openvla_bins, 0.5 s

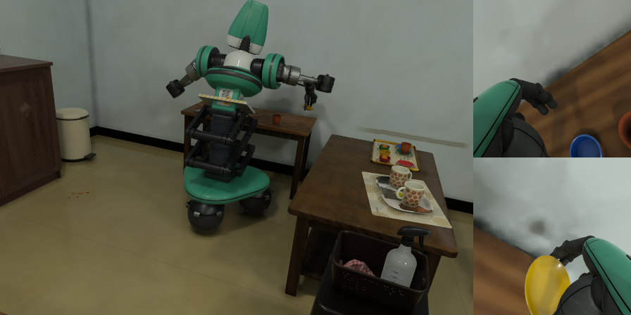R 498 -356 2546, -8 92 38, 45 -30 84, 82, tips 15 0 125, 24 97 126, 6 97 126, -10 42 58, -22 41 53. L -129 -479 2613, -8 92 39, -27 35 -89, 67, tips 15 -6 124, 24 -88 125, 6 -88 125, -10 -40 66, -21 -39 60. Base. Camera 1183, 8 -92 -38

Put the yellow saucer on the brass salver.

213 148 98 126 156 140 175 129 129 129 127 127 128 128 128 128 128 128 128 128 128 128 128 128 128 128 128 128 178 128 128 128 128 128 128 128 128 128 128 128 128 128 128 128 128 128 128
